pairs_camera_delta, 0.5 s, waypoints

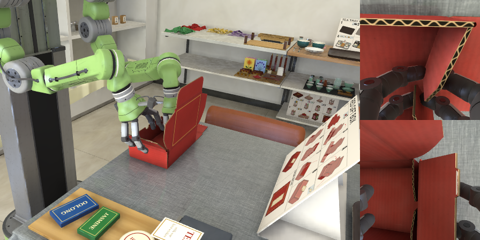R -97 57 940, 37 81 45, -41 58 -71, 92, tips 18 -61 147, 18 47 147, -18 26 129, -18 -64 143. L -11 53 1146, 11 93 34, 45 -35 82, 0, tips 20 13 146, 18 0 140, -18 -8 144, -18 7 143. Base. Camera 551, 6 -91 -42

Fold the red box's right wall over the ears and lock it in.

R: position x=+7 y=-13 z=+6 rotation rx=+0.4 ry=+0.1 rz=-0.2 grip=+1 thumb thumb_x=+0 thumb_y=+0 thumb_z=+0 index index_x=+0 index_y=+0 index_z=+0 middle middle_x=+0 middle_y=-1 middle_z=-1 ring ring_x=+0 ring_y=+0 ring_z=+0 | L: position x=-3 y=+11 z=+9 rotation rx=+0.2 ry=-0.6 rz=+0.9 thumb thumb_x=+1 thumb_y=-20 thumb_z=-10 index index_x=+0 index_y=+19 index_z=-11 middle middle_x=+0 middle_y=+16 middle_z=-7 ring ring_x=+0 ring_y=-17 ring_z=-8 | base forward=+0 left=+0 turn_left=+0.0
